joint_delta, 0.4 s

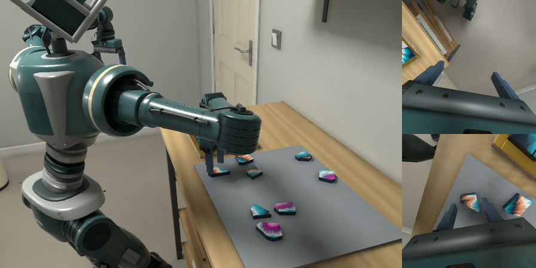R joints 75 84 -90 135 -101 81 -47, 297 -313 48, 0 1 -100, 99 15 0, 57. L joints 113 63 -87 121 -69 104 -106, 353 254 258, 0 0 -100, -23 97 0, 110. Torso joints 406. Base. Camera -420 -891 619, 67 59 -45, 65 -76 -4

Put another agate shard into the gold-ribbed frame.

R496502498500494497499500 B500500500
